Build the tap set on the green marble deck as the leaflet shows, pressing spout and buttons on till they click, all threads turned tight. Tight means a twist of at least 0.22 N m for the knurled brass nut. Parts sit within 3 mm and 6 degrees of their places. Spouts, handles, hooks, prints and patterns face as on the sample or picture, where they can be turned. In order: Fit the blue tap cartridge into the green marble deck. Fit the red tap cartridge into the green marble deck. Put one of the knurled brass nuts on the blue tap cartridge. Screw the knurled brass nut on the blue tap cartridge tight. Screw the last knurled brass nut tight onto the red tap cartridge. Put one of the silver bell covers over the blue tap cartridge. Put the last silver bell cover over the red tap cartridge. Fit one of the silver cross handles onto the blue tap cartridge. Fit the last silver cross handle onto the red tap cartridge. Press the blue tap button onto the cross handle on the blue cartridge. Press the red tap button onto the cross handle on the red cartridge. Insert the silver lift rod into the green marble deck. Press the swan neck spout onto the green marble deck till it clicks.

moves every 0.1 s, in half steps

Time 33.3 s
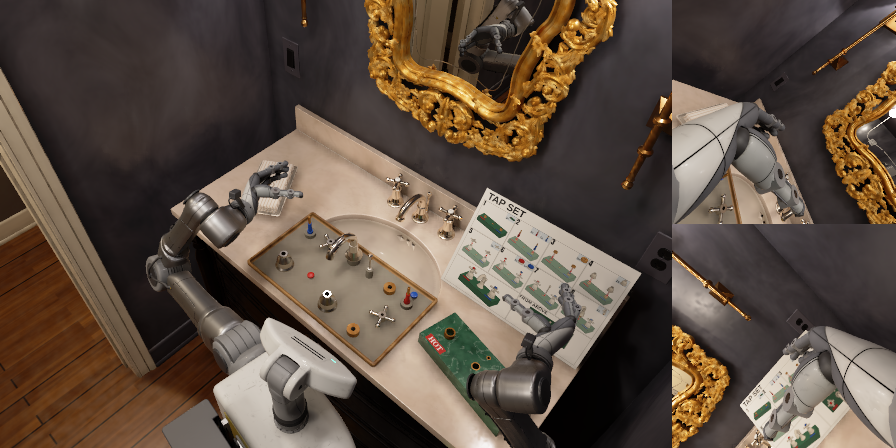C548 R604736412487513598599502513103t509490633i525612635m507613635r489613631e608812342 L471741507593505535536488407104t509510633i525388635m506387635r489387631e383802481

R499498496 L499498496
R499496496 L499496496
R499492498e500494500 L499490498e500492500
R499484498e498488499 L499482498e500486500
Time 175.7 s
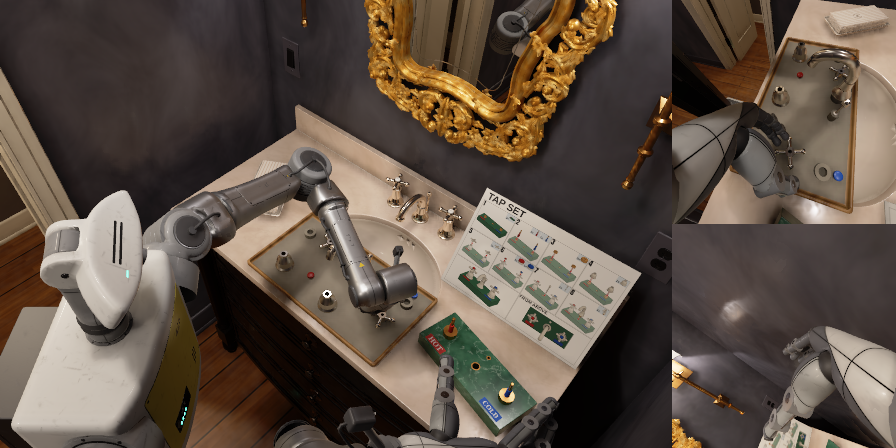C548 R546651322551513585586503448103t509490633i525612635m507613635r489613631e505726263 L531793449548580534587454484057t513486634i526412635m507413635r489457571e480721492

L451500516518532497500e491472516
L452498515518532497500e487482517
L449500516518532497500
L449500518516534496500
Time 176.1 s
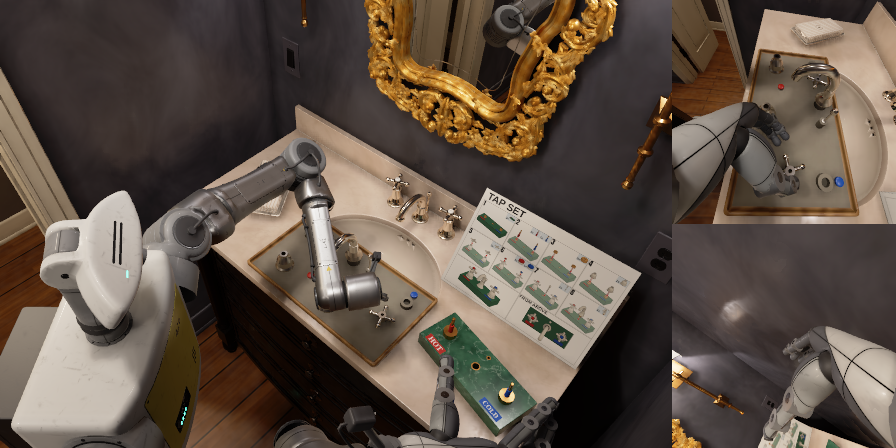C548 R546651322551513585586503448103t509490633i525612635m507613635r489613631e505726263 L522792452558575532580455460057t513486634i526412635m507413635r489457571e476718496

L451500516516534495500
L451500516518532495500
L454502515518532495500
L455502516516532495500
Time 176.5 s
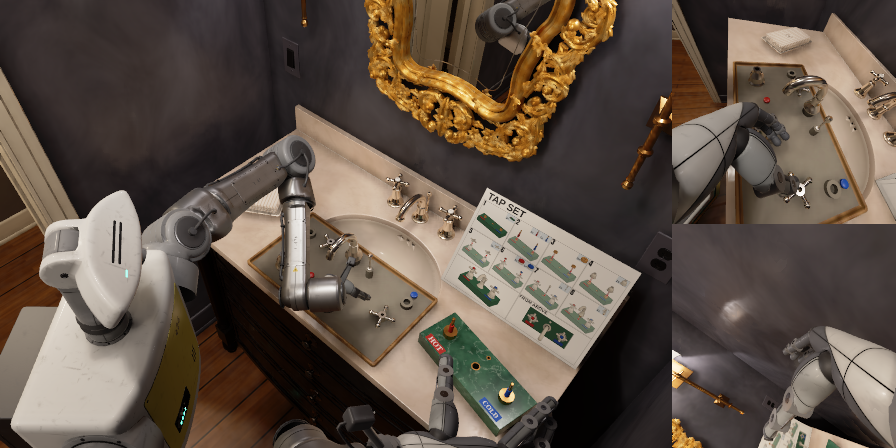C548 R545650322551513585586502448103t509490633i525612635m507613635r489613631e505726263 L512793456567570525566459436057t513486634i526412635m507413635r489457571e469718500

L457502516516532495500
L457502516518532495500
L460504513518534495500
L462504514518534495500
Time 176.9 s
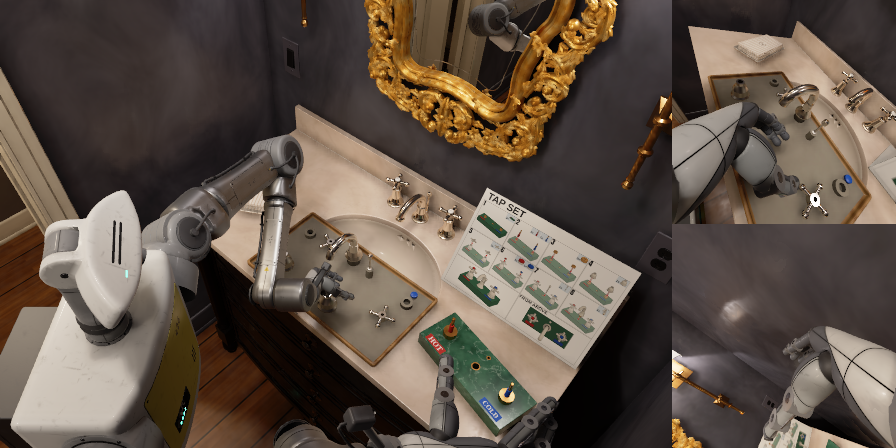C548 R546651322551513585586503448103t509490633i525612635m507613635r489613631e505726263 L503793459575564514543468416057t513486634i526412635m507413635r489457571e462719503

L462504516516532495500e462502516
L457508516516532495500e457502518
L450512518516532495500
L443516522516532495500
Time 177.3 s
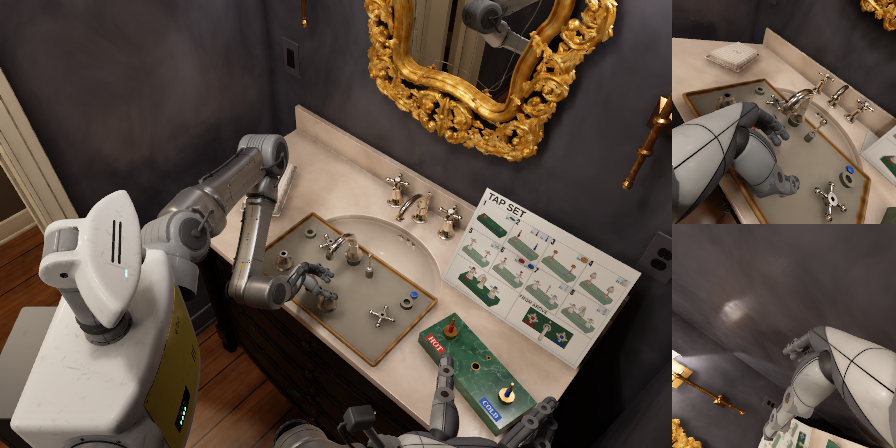C548 R546651322551513585586503448103t509490633i525612635m507613635r489613631e505726263 L494795463580561503520478404057t513486634i526412635m507413635r489457571e453719507

L445520521516534495500
L453524517516534495500e452502515
L460526515516534496500e448504513
L460526515518532497500e462504509
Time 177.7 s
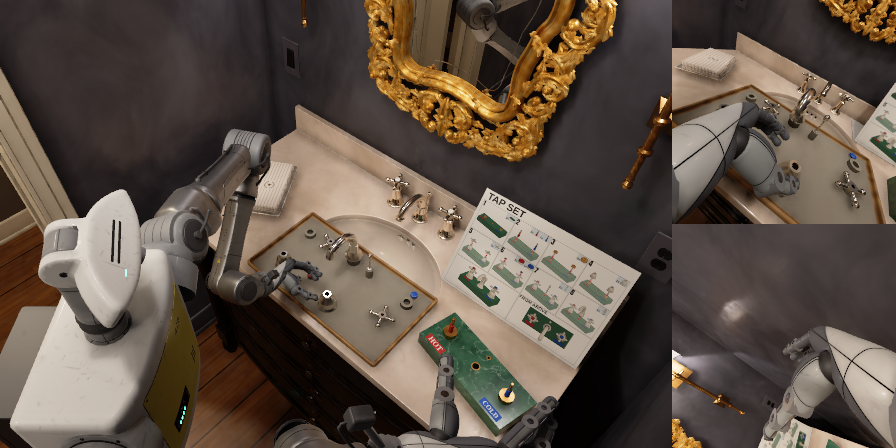C548 R546651322551513585586502448103t509490633i525612635m507613635r489613631e505726263 L484801466580558490495490401057t513486634i526412635m507413635r489457571e443720510

L465524512516530495500e470502508
L472520510512526495500e471500506
L482510505507514498500e482498505
hold
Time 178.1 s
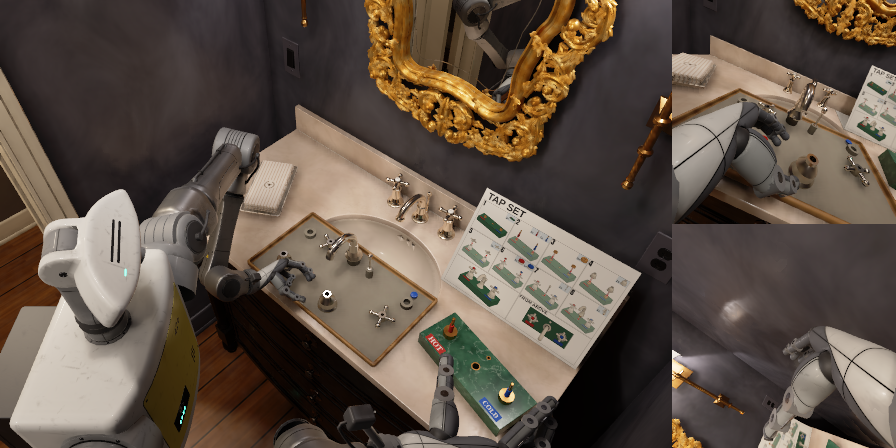C548 R546650322551514585586502448103t509490633i525612635m507613635r489613631e505727263 L478805469579558481477500403057t513486634i526412635m507413635r489457571e437720511

L499498498
L499498498500500500500
L501500498
L516508495
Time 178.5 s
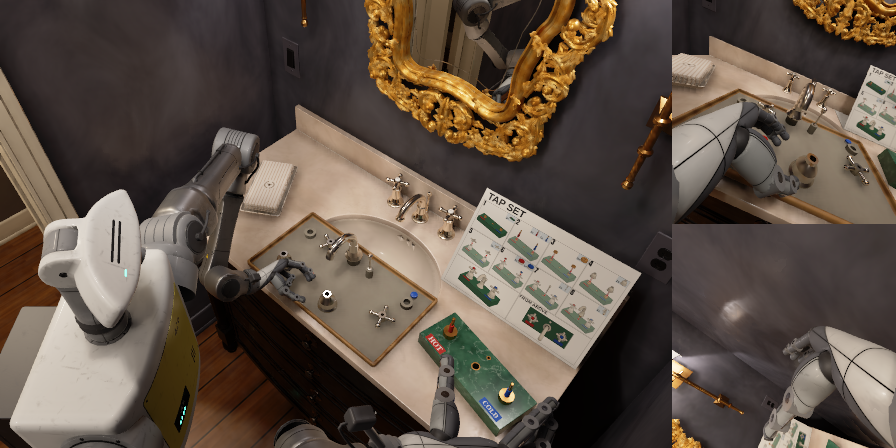C548 R546651322551513585586503448103t509490633i525612635m507613635r489613631e505727263 L478805468579558481477500403057t513486634i526412635m507413635r489457571e437720511

L532516491
L541522488
L544524486
L535522488
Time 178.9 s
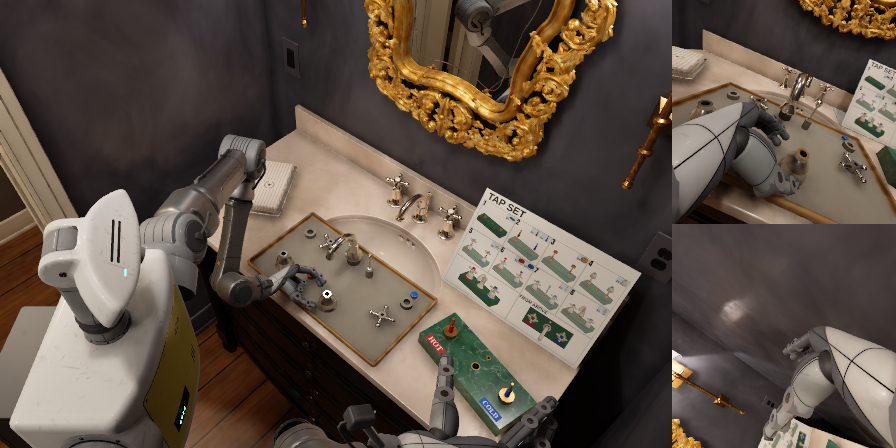C548 R546651322551514585586503448103t509490633i525612635m507613635r489613631e505726263 L485809467580558481477500403057t513486634i526412635m507413635r489457571e441725509

L526518491
L519518493
L514518494
L508510494500502500500
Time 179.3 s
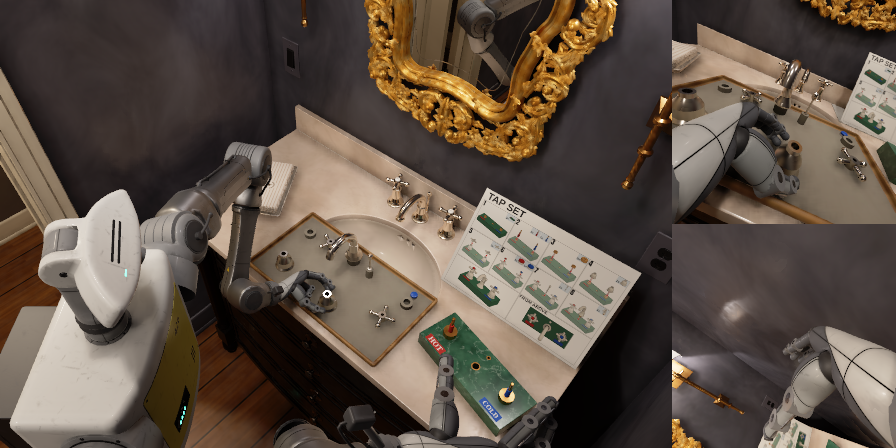C548 R546650322551513585586503448103t509490633i525612635m507613635r489613631e505726263 L492815465580558481477500403057t513486634i526412635m507413635r489457571e444728507

hold
hold
Lt500498500i500502500m500502500
Lt501494500i500505500m500505500
Lt501491500i500509500m500508500
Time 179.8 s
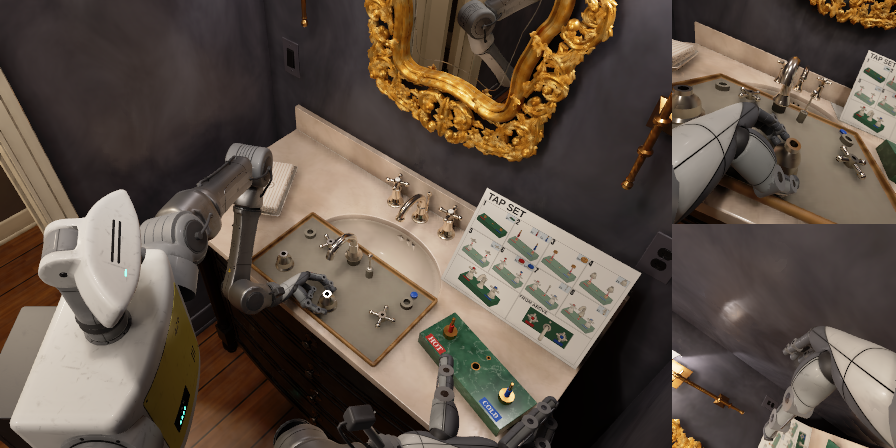C548 R546650322551513585586503448103t509490633i525612635m507613635r489613631e505726263 L492815465579558480476500403054t513484634i526414635m507414635r489457571e444728507

Lt502489500i500511500m500510500
Lt500498500i499501500m500501500
Lt500494499i499501500m500502499r500500498
Lt501487498i499503499m500505498r500500497
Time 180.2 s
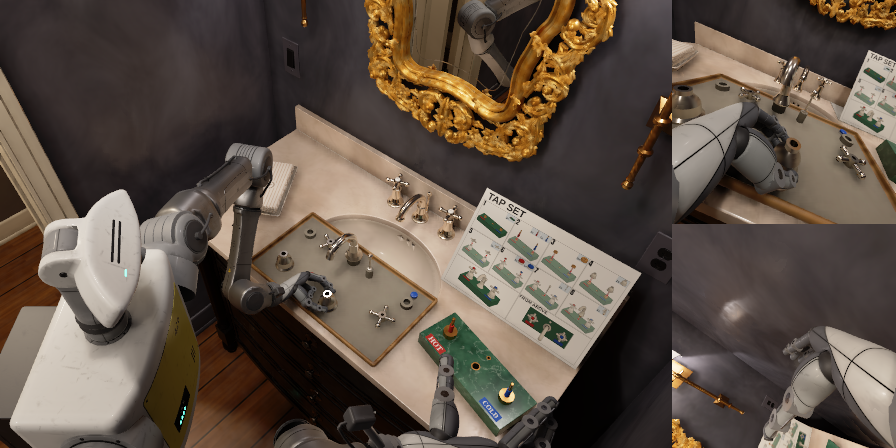C548 R546651322551513585586503448103t509490633i525612635m507613635r489613631e505726263 L492815465579558480476500403042t514478634i525420635m507419635r489457570e444728507

Lt501485497i499506499m500507498r500500497
Lt501484497i500508499m500510498r500500497
Lt501485497r500500497
Lt501485497i500508499m499511498r500500497
Lt501484497r500499497
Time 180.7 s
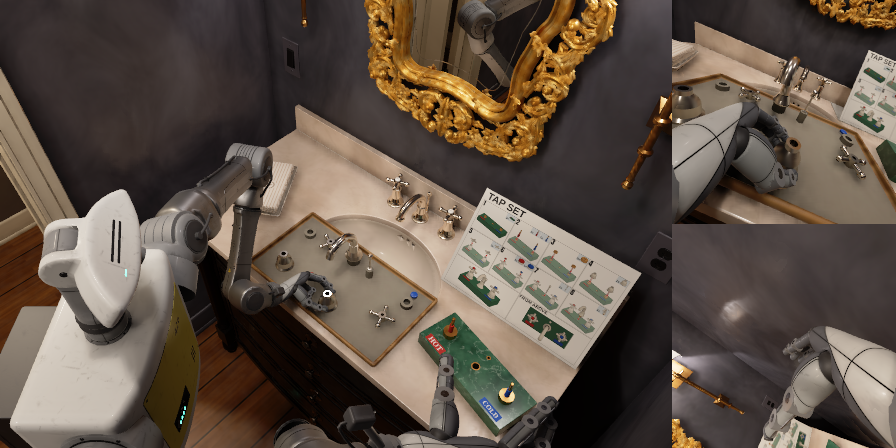C548 R546651322551513585586503448103t509490633i525612635m507613635r489613631e505726263 L492815465579558480476500403040t514477634i526422635m507420635r489457566e444728507

Lt501484497m499510497r500499497
L499496498t501484497r500499497
L504482495t501483496r500499497
L514466488501502498500t501483496
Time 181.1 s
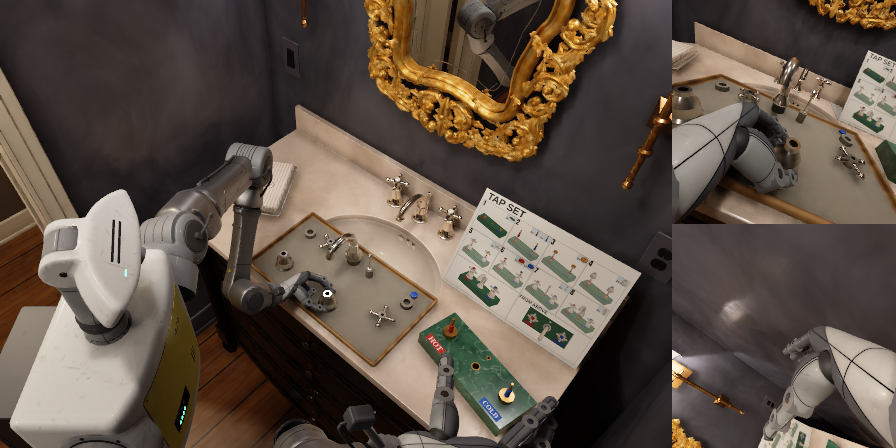C548 R546651322551513585586503448103t509490633i525612635m507613635r489613631e505726263 L493814465579558480476500403040t514477634i526422635m507420635r489455562e445728507

L540458471501508498500t501483496r500499498
L565456453500514500500t501484496r500498499
L578456444500518500500t501484496
L580458443500520500500t501484497e549476490
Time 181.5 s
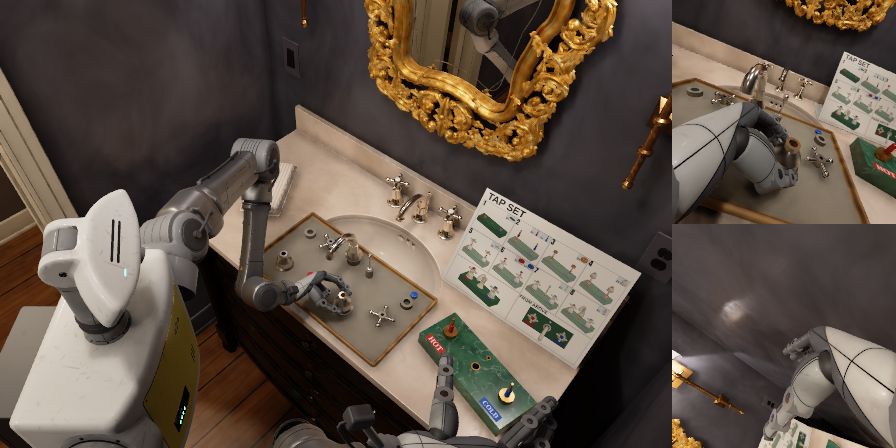C548 R546651322551513585585503448103t509490633i525612635m507613635r489613631e505726263 L505805456577558473467500405040t514477634i526422635m507420635r489453560e450723507

L580458443500518500500t501484497
L580458443500518500500t501484497
L580456443498518499500t501483496
L580456443499518498500t501483496
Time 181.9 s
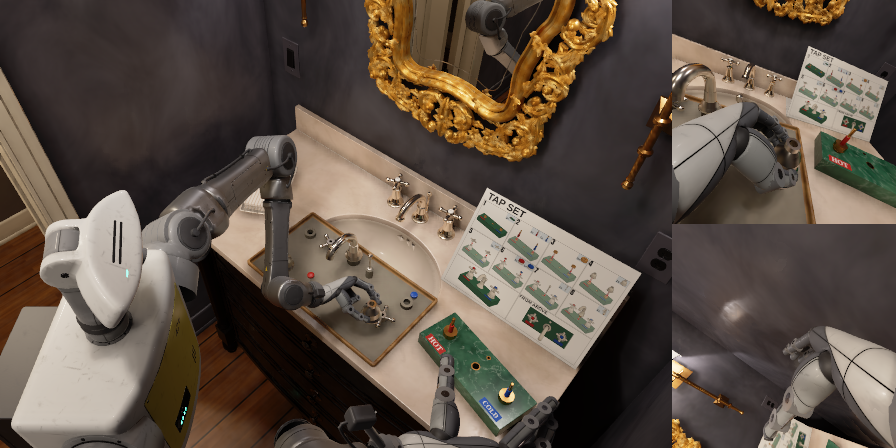C548 R546651322551514585585503448103t509490633i525612635m507613635r489613631e505726263 L521798445573558464456500410040t514477634i526422635m507420635r489453560e460719504

L581456441501518498500t501483496
L581456441500518500500t501484497
L580456443500518500500t501484497
L580456443500518500500t501484497e559464470
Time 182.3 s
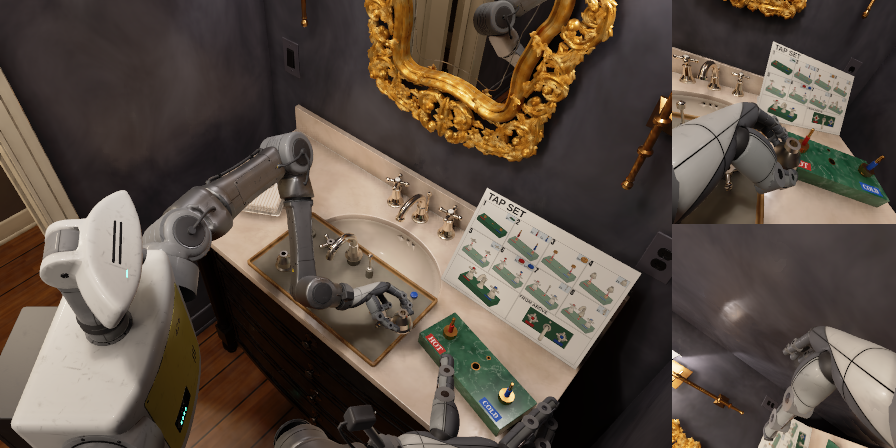C548 R546651322551514585585503448103t509490633i525612635m507613635r489613631e505726263 L541788431567557453443500418040t514477634i526422635m507420635r489453560e470714500

L580458443500518500500t501483496e570452463
L582458444500518500500t501483496e574442456
L583462442500518500500t501483496e566452455
L585466440500520500500t501484497e563454450
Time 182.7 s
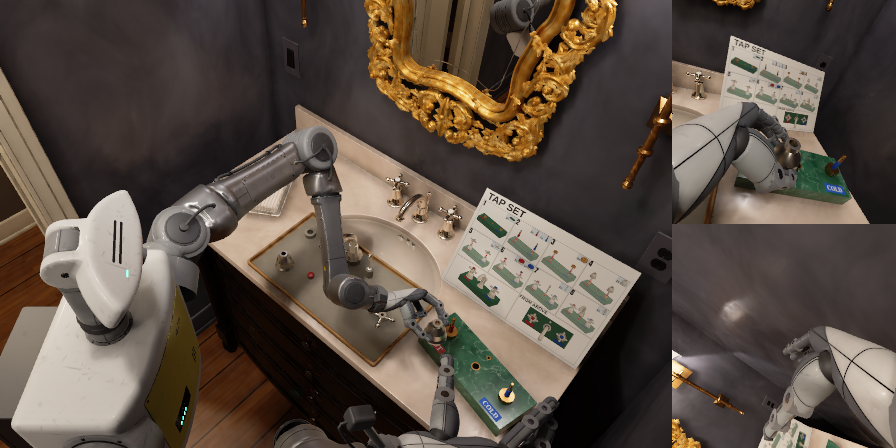C548 R546651322551513585585503448103t509490633i525612635m507613635r489613631e505726263 L557781420561557445434499425040t514477634i526422635m507420635r489453560e485704491

L585476442502520501500t501484497e561470445
L585482440502518499500t501484497e560476441
L585496440500518500500t501483496e560488435
L585508440500518500500t501483496e553506435
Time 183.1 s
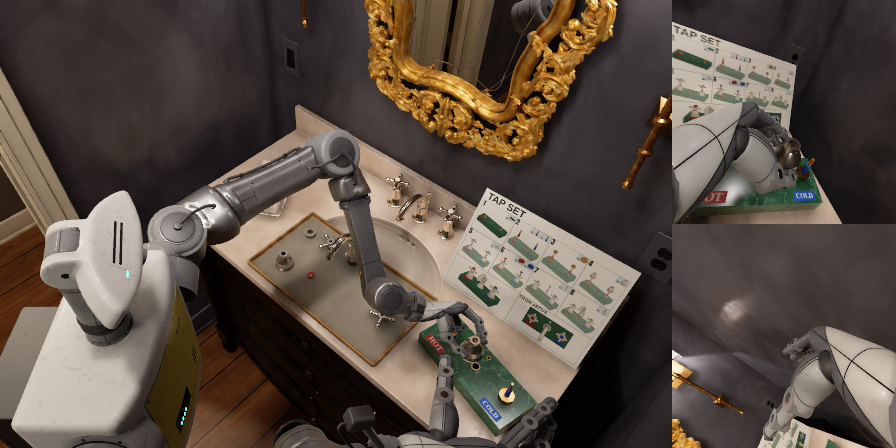C548 R546651322551513585585503448103t509490633i525612635m507613635r489613631e505726263 L579777405552557436422500437040t514477634i526422635m507420635r489453560e497698479

L585520442500516500500t501483496
L579526447500516500500t501484497
L563522457500512500500t500484497e535532442
L540516471500508500500t500484497e528514450
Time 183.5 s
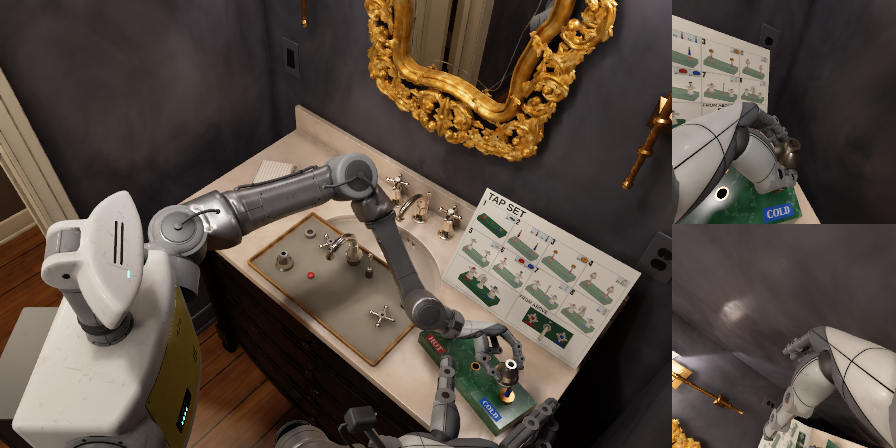C548 R546651321551514585585503448103t509490633i525612635m507613635r489613631e505726263 L596782393543557430415499447040t514477634i526422635m507420635r489453560e506704467

L519508485t501483496
Lt501483496
L496500501t500483496
Lt500484497i499507499
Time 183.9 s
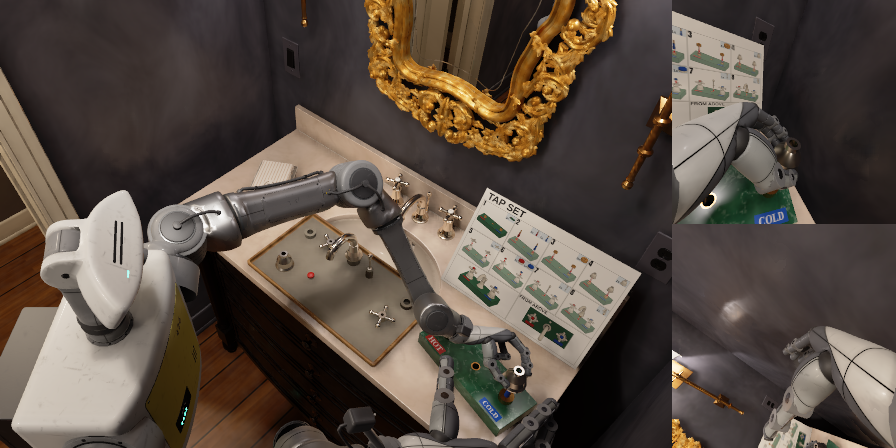C548 R545651321551513585586503448103t509490633i525612635m507613635r489613631e505726263 L598783391542557430415499448040t514477634i526422635m507420635r489453560e507704464

L496498499502500499500t500484497
L497502497t500484497
L495504496t500483496
L494504498t500483496
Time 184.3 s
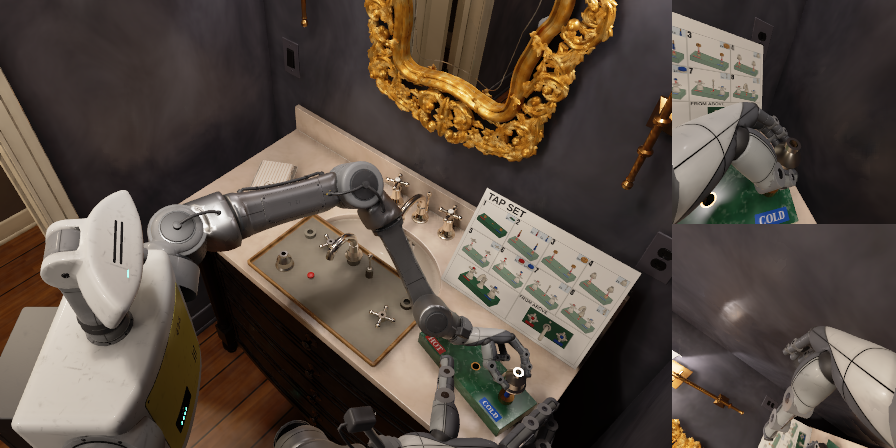C548 R546651321551513585586503448103t509490633i525612635m507613635r489613631e505726263 L598784391543558430415500448040t514477634i525422636m507420635r489453560e508704463

L496506499t500483496
L496516499t500484496
L496528499t500484496
L498536501t500484497
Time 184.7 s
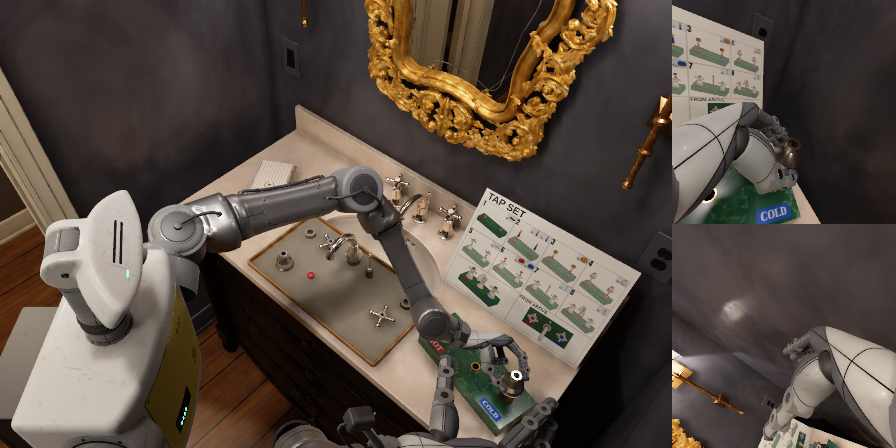C548 R546651321551513585586503448103t509490633i525612635m507613635r489613631e505726263 L598787390543558430414500448040t514477634i525422636m507420635r489453560e508708462

L498538501t500484497
L498540501t500484497
L498538501t500483496
L496534499t500483496m500509497
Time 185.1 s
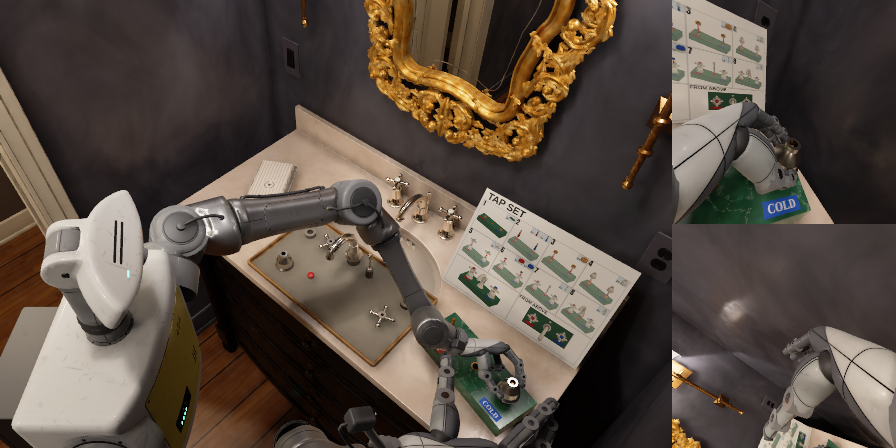C548 R546651321551513585586503448103t509490633i525612635m507613635r489613631e505726263 L598797391543558430415500448040t514477634i525422636m507420635r489453560e507716460

L496530499t500483496
L496526501t500484497
L496518499t500484497
L496514499t500484497
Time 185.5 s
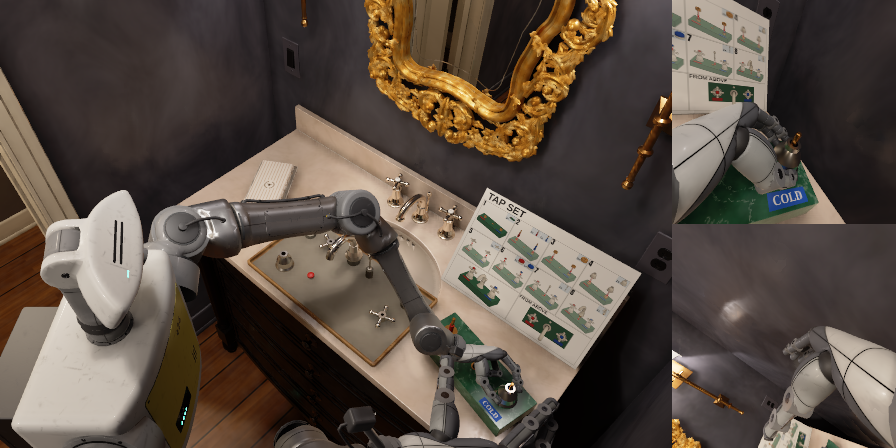C548 R546651321551513585586503448103t509490633i525612635m507613635r489613631e505726263 L598803390543558430415500448040t514477634i525422636m507420635r489453560e506721459

L498510501t500484497i499507498m500510497
L498506501t500484497
L496504499t500484496
Lt500484496
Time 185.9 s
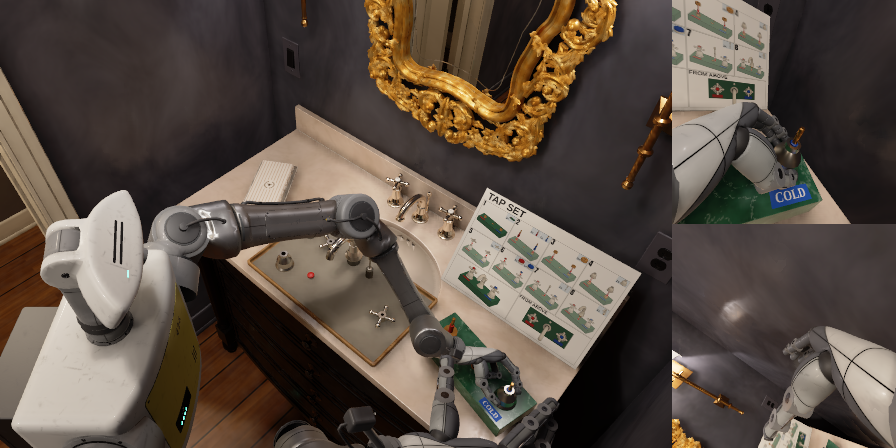C548 R546651321551513585586503448103t509490633i525612635m507613635r489613631e505726263 L598805391543558430415500448040t514477634i525422635m507420635r489453560e506723458

Lt500484497
Lt500484497
Lt500484497
Lt500488498i499505499m500507498
Lt500496500i500502500m500503500
L498500499t500501500i500499500m500499500
hold
Lt500501500i500499500m500499500
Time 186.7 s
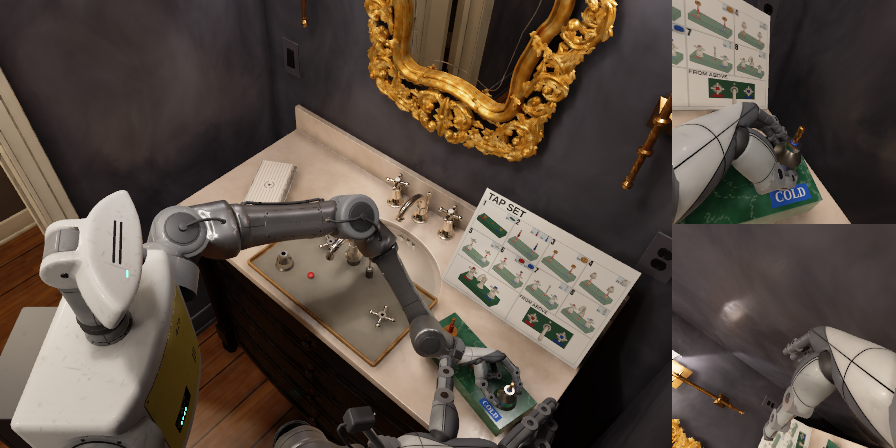C548 R546651321551513585586503448103t509490633i525612635m507613635r489613631e505726263 L598806391543558430415500448043t514479634i525420635m508419635r489453560e506723458

Li500499500m500499500
Lt500503500i500497500m500497500
Lt499507500i500493500m500492500r500501503
Lt499507500m499492500r500503507
Lm499496500r500503507
